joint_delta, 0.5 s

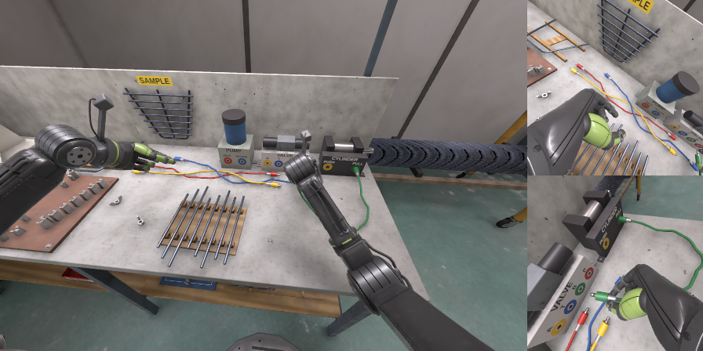R joints 42 0 -35 85 -6 -96 131, 621 -54 70, 60 43 -68, 19 -90 -40, 1, tips 15 35 124, 16 58 125, 6 44 66, -10 42 58, -22 41 53. L joints 30 72 -17 114 67 -65 101, 514 330 202, 38 -69 -61, -66 -67 35, 15, tips 15 -26 124, 15 -67 126, 6 -43 74, -10 -40 66, -21 -39 60. Torso joints 429. Base. Camera 105 11 553, 72 7 -69, 10 -99 0

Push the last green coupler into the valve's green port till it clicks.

R549472486382533512626499t500505498i500495498m500500501r500500500l500500500 L501501501501501499501501t500500500i500500500m500500500r500500499l500500500 B500500500
